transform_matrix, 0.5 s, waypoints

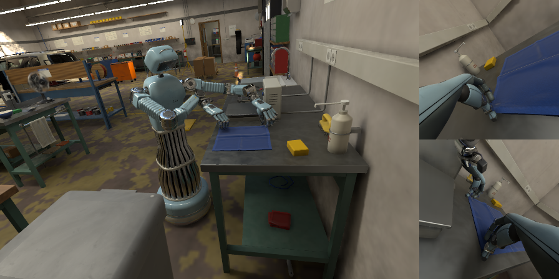R 449 183 900, 6 0 -100, 99 14 6, 32, tips 16 64 127, 25 114 127, 6 113 127, -11 115 122, -28 117 106. L 633 373 902, 5 -1 -100, -99 14 -5, 33, tips 16 -64 127, 25 -114 127, 6 -114 127, -11 -114 122, -28 -116 107. Camera 1452 -526 1417, -77 46 -44, 56 82 -12
right matrix: -0.141 0.988 0.056 0.449 0.990 0.141 0.003 0.183 -0.005 0.056 -0.998 0.900; gripper: 0.032; thumb: 0.016 0.064 0.127; index: 0.025 0.114 0.127; middle: 0.006 0.113 0.127; ring: -0.011 0.115 0.122; little: -0.028 0.117 0.106
left matrix: -0.141 -0.988 0.054 0.633 -0.990 0.141 -0.005 0.373 -0.002 -0.054 -0.999 0.902; gripper: 0.033; thumb: 0.016 -0.064 0.127; index: 0.025 -0.114 0.127; middle: 0.006 -0.114 0.127; ring: -0.011 -0.114 0.122; little: -0.028 -0.116 0.107

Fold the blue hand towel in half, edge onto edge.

right matrix: -0.142 0.989 0.052 0.451 0.990 0.141 0.012 0.182 0.004 0.053 -0.999 0.894; gripper: 0.017; thumb: 0.016 0.074 0.126; index: 0.025 0.105 0.127; middle: 0.006 0.105 0.127; ring: -0.011 0.106 0.122; little: -0.028 0.108 0.106
left matrix: -0.141 -0.989 0.053 0.634 -0.990 0.141 -0.005 0.372 -0.002 -0.053 -0.999 0.895; gripper: 0.017; thumb: 0.016 -0.074 0.127; index: 0.025 -0.105 0.127; middle: 0.006 -0.105 0.127; ring: -0.011 -0.105 0.122; little: -0.028 -0.108 0.106
